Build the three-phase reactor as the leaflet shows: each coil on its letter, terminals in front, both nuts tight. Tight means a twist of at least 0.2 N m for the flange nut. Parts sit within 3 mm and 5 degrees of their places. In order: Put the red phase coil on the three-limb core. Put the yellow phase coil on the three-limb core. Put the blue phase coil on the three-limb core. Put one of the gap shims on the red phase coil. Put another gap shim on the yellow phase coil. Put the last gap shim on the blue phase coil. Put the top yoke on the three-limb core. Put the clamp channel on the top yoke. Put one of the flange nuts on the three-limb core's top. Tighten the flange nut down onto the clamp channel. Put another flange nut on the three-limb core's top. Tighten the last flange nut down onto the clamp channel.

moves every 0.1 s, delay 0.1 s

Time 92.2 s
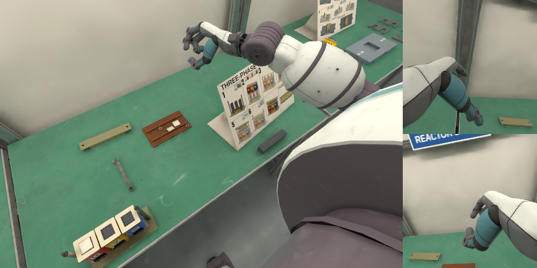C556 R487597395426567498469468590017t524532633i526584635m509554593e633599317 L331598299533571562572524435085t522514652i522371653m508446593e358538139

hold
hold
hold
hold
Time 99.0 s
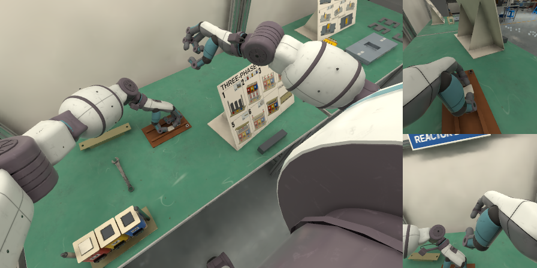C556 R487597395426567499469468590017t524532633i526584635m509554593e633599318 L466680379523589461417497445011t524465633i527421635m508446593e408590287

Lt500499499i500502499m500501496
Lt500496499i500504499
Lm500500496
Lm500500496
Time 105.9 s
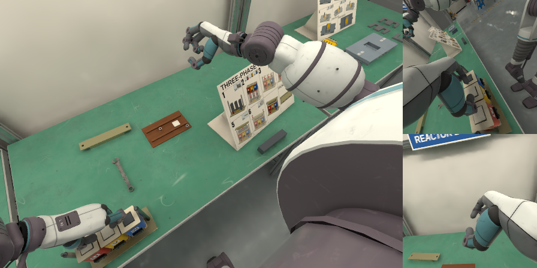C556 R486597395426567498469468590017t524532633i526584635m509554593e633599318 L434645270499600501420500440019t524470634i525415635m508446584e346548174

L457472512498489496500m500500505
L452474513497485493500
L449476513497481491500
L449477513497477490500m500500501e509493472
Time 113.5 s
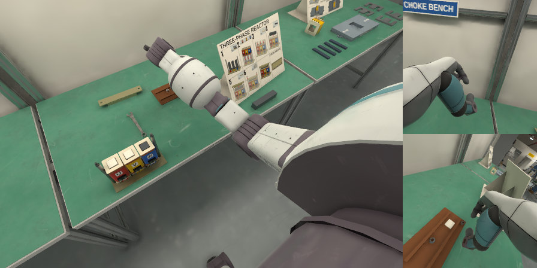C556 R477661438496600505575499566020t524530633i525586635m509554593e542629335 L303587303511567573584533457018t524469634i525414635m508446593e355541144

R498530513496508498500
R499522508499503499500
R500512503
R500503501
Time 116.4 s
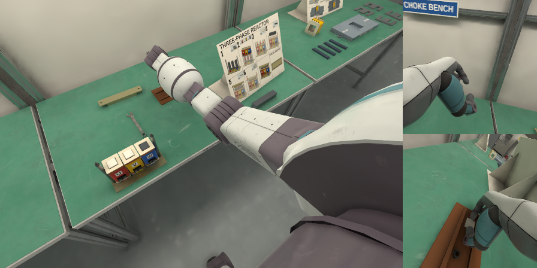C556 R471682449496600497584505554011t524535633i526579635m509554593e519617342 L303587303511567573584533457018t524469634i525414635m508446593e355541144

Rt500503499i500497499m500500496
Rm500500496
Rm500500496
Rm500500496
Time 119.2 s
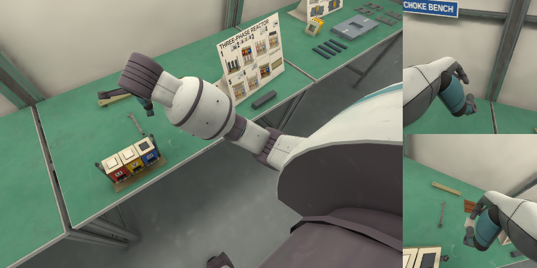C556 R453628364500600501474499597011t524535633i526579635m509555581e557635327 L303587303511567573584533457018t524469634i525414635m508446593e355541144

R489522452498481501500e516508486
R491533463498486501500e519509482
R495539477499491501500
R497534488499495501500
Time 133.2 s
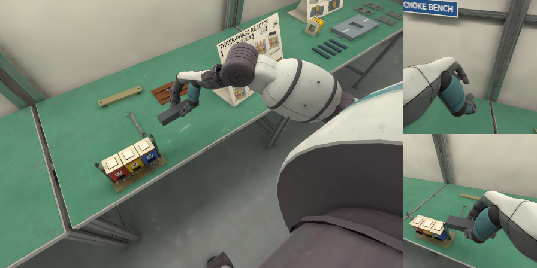C556 R477622359459586470440499580024t520536652i529580655m506582654e625605321 L303587303511568573584533457018t524469634i525414635m508446593e355541144

R447489465
R447495466
R448501466500500500500
R451512467
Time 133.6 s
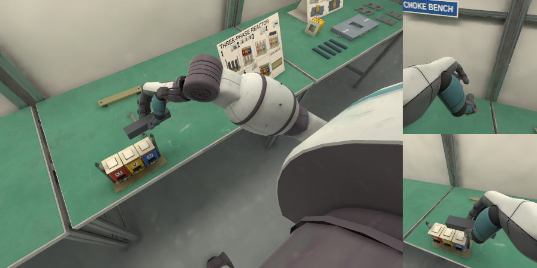C556 R454620344459587471441499581024t520536652i529580655m506582654e600622325 L303587303511568573584533457018t524469634i525414635m508446593e355541144

R456523470
R469530478
R482532488t507527491m500494498
R493527495
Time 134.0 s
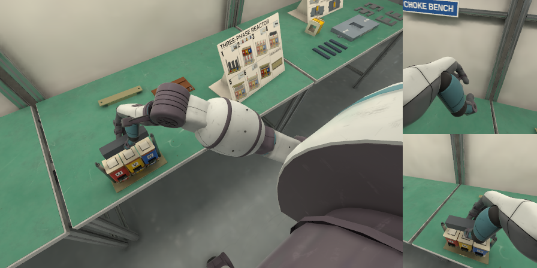C556 R438632332460587471441499581024t520536652i529580655m506582654e581635320 L303587303511567573584532457018t524469634i525414635m508446593e356541144

R500519499
R502508500
hold
hold
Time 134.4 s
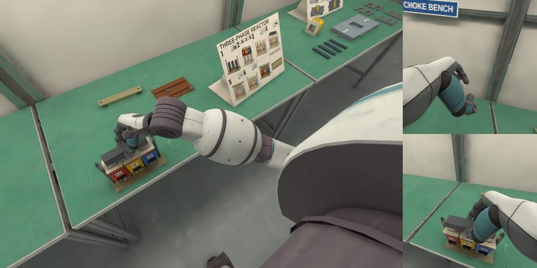C556 R436639331459587471441499581024t521536653i529580655m505582654e581637315 L303587303511567573584533457018t524469634i525414635m508446593e355541144

hold
R502503500500501501500
R502508500499502501500
R501509499
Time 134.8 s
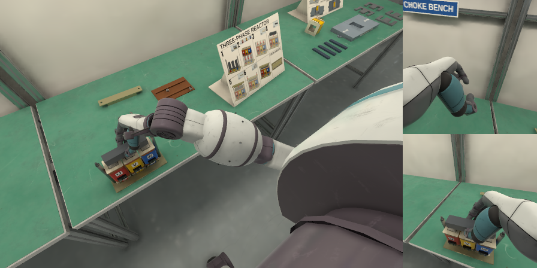C556 R436641332458586471442499581024t521536653i529580655m505582654e582638315 L303587303511567573584532457018t524469634i525414635m508446593e355541144

R500505499
R501503500
R501502500
R501500500
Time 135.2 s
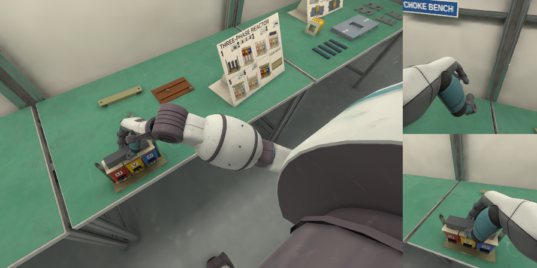C556 R436644331458586471442499582024t521536653i529580655m506582654e583639312 L303587303511567573584533457018t524469634i525414635m508446593e355541144

hold
hold
R501497500
hold
hold
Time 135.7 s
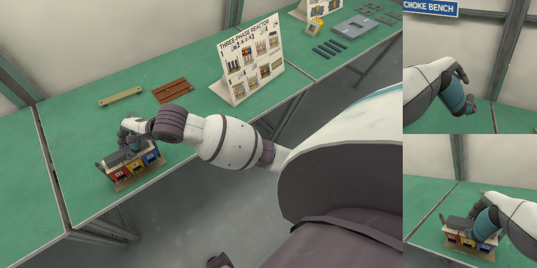C556 R436644331458586471442499582024t521536653i529580655m506582654e583639312 L303587303511567573584532457018t524469634i525414635m508446593e355541144

hold
R501497500
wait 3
Rt505526492
R500500500t502513497i500490497m500497499
Rt501500500i500501500m500501500
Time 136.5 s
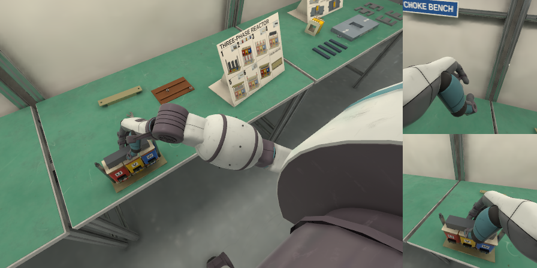C556 R437644331458586471442499582024t521536653i529580655m506582654e583639312 L303587303511567573584533457018t524469634i525414635m508446593e355541144

Rt500499500
Ri500501500m500501500
Rm500501500
Rt500499500i500501500m500502500
Rt501494500i500506500m500505500
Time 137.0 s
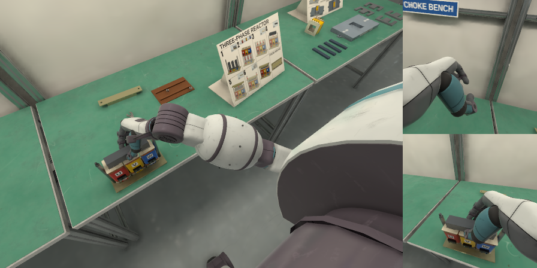C556 R436644332458586471442499582029t521534653i529583655m505584654e583639312 L303587303511567573584532457018t524469634i525414635m508446593e355541144

Rt501489500i500511499m500509500
Rm500509500
Rt500494500i501505500m500505501
hold
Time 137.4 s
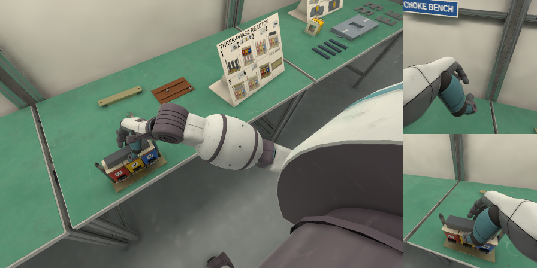C556 R436644332458586471442499582048t521524653i529593654m505593654e583639312 L303587303511567573584533457018t524469634i525414635m508446593e355541144

Rm500499500
Ri500499500
Rt500501500
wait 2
R500495500t500497500i500502500m500503500
R499490500t500496500i500504500m500504500
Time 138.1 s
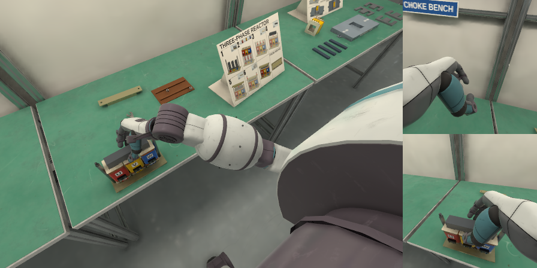C556 R436644331458586471442499582048t521524653i530592655m505592654e583639312 L303587303511567573584533457018t524469634i525414635m508446593e355541144

R499484501
R498480505
R491479522501500499500
R484484539501501498500
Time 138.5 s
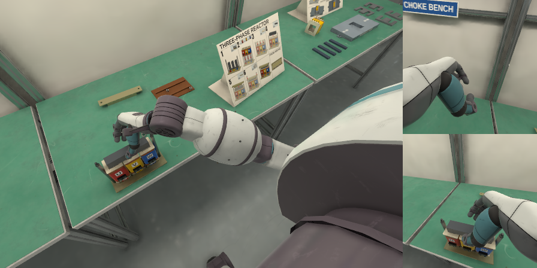C556 R435637333458586471442499582055t521520653i530596655m505596654e580638315 L303587303511567573584533457018t524469634i525414635m508446593e355541144

R480492552502501497500
R477501558503501495500
R476506560504501495500e470485530
R476508559504501495500
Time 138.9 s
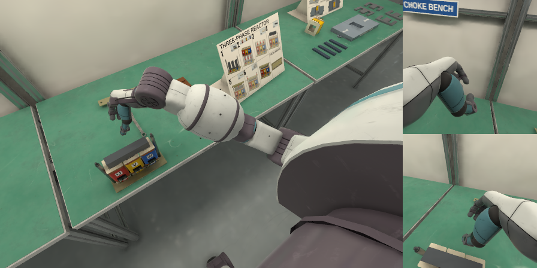C556 R426635356463589475443500582056t521520653i530596655m505596654e568634326 L303587303511567573584533457018t524469634i525414635m508446593e355541144

R477510560505502494500
R477512560505502494500
R476515559505502494500
R476516559505502494500
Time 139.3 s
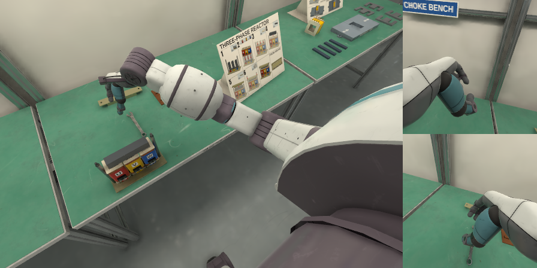C556 R416640382471593480445500583056t521520653i530596655m505596654e554627337 L303587303511567573584533457018t524469634i525414635m508446593e355541144

R476516558505502494500
R477517558506502494500e463480516
R477520557506502495500e462478515
R478522556505502495500
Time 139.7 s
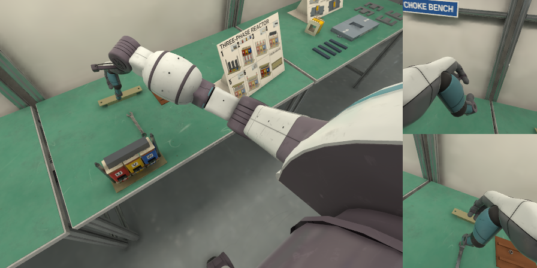C556 R406647408479597486447500585056t521520653i530596655m505596654e537619345 L303587303511567573584533457018t524469634i525414635m508446593e355541144

R481524550504501496500
R483525541504501498500
R489525528
R495520515
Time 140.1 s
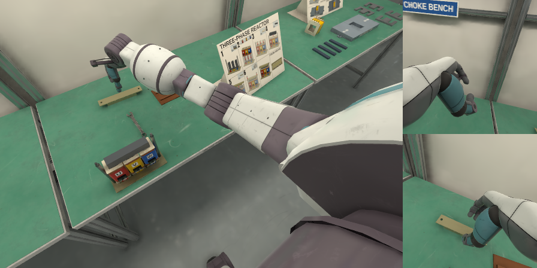C556 R398657428484598490448501585056t521520653i530596655m505596654e519609348 L303587303511568573584532457018t524469634i525414635m508446593e355541144

R499512505
hold
R500501500501500500500
hold
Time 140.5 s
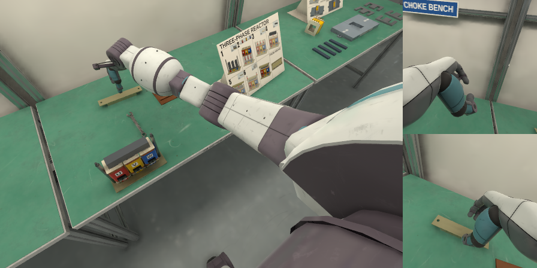C556 R396661430483598491448499586056t521520653i530596655m505596654e515608348 L303587303511567573584533457018t524469634i525414635m508446593e355541144

hold
hold
hold
R500508499
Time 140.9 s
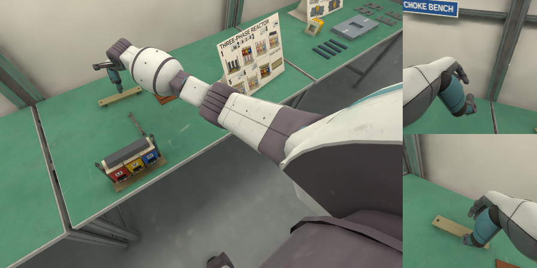C556 R397661430484598491448499585056t521520653i530596655m505596654e515608348 L303587303511567573584533457018t524469634i525414635m508446593e355541144

R499517498
R498526498
R497527499
R497524498
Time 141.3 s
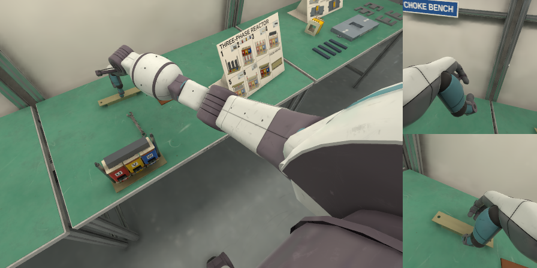C556 R396670430484598491448499585056t521520653i530596655m505596654e513609346 L303587303511567573584533457018t524469634i525414635m508446593e355541144

R498518498
R498512499
R499508499
hold
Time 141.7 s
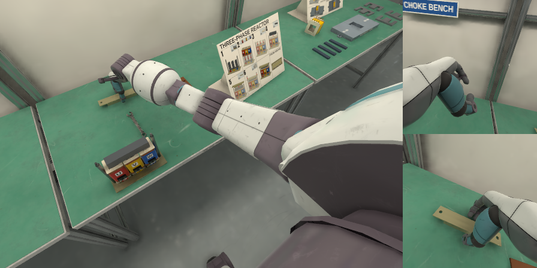C556 R395677429484598491448499585056t521520653i530596655m505596654e510611344 L303587303511567573584533457018t524469634i525414635m508446593e355541144

R500501500
Rt500503500i500498500m500499500
Rt500506500i500494500m500495500
R500500500t500509500i500491500m500492500
Rt500511500i500489500m500490500
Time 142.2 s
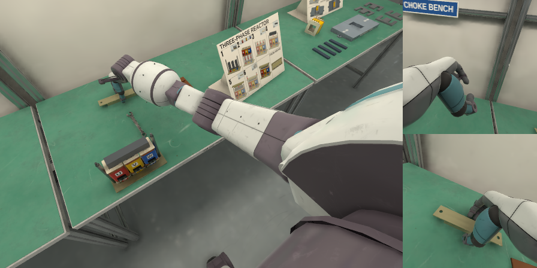C556 R395677429484598491448499586052t521522653i530594655m505595654e510611344 L303587303511567573584533457018t524469634i525414635m508446593e355541144

Rt500510500i500489500m500489500
Rt500509500i500499499m500489500
Rt501507498i500493498m501499499
Rt502519495i500486496m501496498
